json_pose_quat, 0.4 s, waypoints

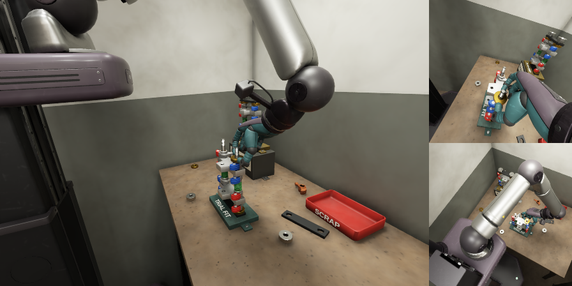R 373 -99 175, -37 16 -91, 19 98 10, 17, tips 17 24 107, 17 67 108, 7 45 63, -10 43 56, -22 42 51. Base. Camera 165 -512 372, 33 89 -30, 93 -36 -6
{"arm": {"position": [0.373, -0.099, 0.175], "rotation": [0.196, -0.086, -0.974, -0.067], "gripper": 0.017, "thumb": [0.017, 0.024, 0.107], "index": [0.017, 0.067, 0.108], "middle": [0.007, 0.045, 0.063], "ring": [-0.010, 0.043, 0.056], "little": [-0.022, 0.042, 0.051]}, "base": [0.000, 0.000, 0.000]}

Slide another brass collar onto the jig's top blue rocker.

{"arm": {"position": [0.373, -0.100, 0.174], "gripper": 0.024, "thumb": [0.016, 0.018, 0.107], "index": [0.016, 0.073, 0.108], "ring": [-0.010, 0.042, 0.057]}}
